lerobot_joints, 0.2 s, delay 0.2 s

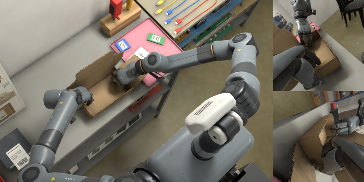R joints 35 64 -80 94 -38 3 47, 521 -153 26, 58 -2 -82, 3 100 0, 0, tips 14 41 123, 24 55 125, 6 53 124, -14 43 56. L joints 52 48 -75 95 94 -43 -47, 507 56 48, 0 0 -100, 2 100 0, 24, tips 16 -27 123, 25 -67 124, 6 -67 124, -13 -40 67. Torso joints 798. Camera 49 386 1544, 22 -33 -92, -66 -74 11
{"right_j1.pos": 34.8, "right_j2.pos": 63.6, "right_j3.pos": -80.4, "right_j4.pos": 93.5, "right_j5.pos": -38.0, "right_j6.pos": 3.0, "right_j7.pos": 46.8, "right_grip.pos": 0, "right_thumb_x.pos": 14.5, "right_thumb_y.pos": 40.5, "right_thumb_z.pos": 122.8, "right_index_x.pos": 24.2, "right_index_y.pos": 55.1, "right_index_z.pos": 124.7, "right_middle_x.pos": 5.6, "right_middle_y.pos": 52.8, "right_middle_z.pos": 123.8, "right_ring_x.pos": -13.5, "right_ring_y.pos": 42.7, "right_ring_z.pos": 56.4, "left_j1.pos": 52.2, "left_j2.pos": 48.2, "left_j3.pos": -75.4, "left_j4.pos": 95.3, "left_j5.pos": 94.2, "left_j6.pos": -42.8, "left_j7.pos": -47.2, "left_grip.pos": 25, "left_thumb_x.pos": 16.4, "left_thumb_y.pos": -26.8, "left_thumb_z.pos": 123.1, "left_index_x.pos": 25.4, "left_index_y.pos": -67.2, "left_index_z.pos": 124.3, "left_middle_x.pos": 5.6, "left_middle_y.pos": -66.9, "left_middle_z.pos": 124.2, "left_ring_x.pos": -13.1, "left_ring_y.pos": -40.2, "left_ring_z.pos": 67.0, "t1.pos": 797.5}

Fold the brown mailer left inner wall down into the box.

{"right_j1.pos": 35.1, "right_j2.pos": 63.3, "right_j3.pos": -80.8, "right_j4.pos": 93.0, "right_j5.pos": -37.8, "right_j6.pos": 3.3, "right_j7.pos": 47.0, "right_grip.pos": 1, "right_thumb_x.pos": 20.1, "right_thumb_y.pos": 67.6, "right_thumb_z.pos": 110.6, "right_index_x.pos": 23.1, "right_index_y.pos": 40.2, "right_index_z.pos": 118.2, "right_middle_x.pos": 5.6, "right_middle_y.pos": 39.4, "right_middle_z.pos": 116.7, "right_ring_x.pos": -13.4, "right_ring_y.pos": 42.3, "right_ring_z.pos": 56.8, "left_j1.pos": 53.8, "left_j2.pos": 56.0, "left_j3.pos": -77.1, "left_j4.pos": 109.0, "left_j5.pos": 90.0, "left_j6.pos": -41.2, "left_j7.pos": -37.6, "left_grip.pos": 25, "left_thumb_x.pos": 16.5, "left_thumb_y.pos": -26.6, "left_thumb_z.pos": 123.2, "left_index_x.pos": 24.9, "left_index_y.pos": -66.8, "left_index_z.pos": 124.3, "left_middle_x.pos": 5.6, "left_middle_y.pos": -66.8, "left_middle_z.pos": 124.1, "left_ring_x.pos": -13.3, "left_ring_y.pos": -40.5, "left_ring_z.pos": 67.6, "t1.pos": 796.1}
